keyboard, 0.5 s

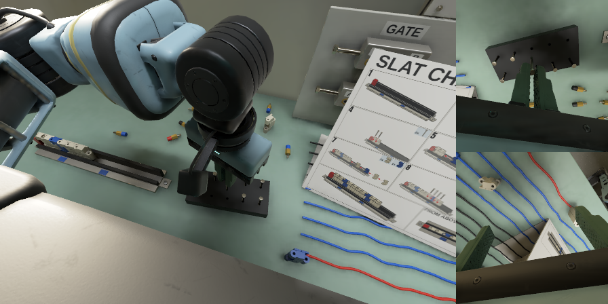R 613 279 -35, -1 100 1, -74 0 -67, 110. L -2 312 169, 0 100 1, -79 -1 61, 7. Base. Head 17 54. Camera 435, 0 81 58, 100 0 0

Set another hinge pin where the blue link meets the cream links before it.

L> a47 r8 w17 k1 x7
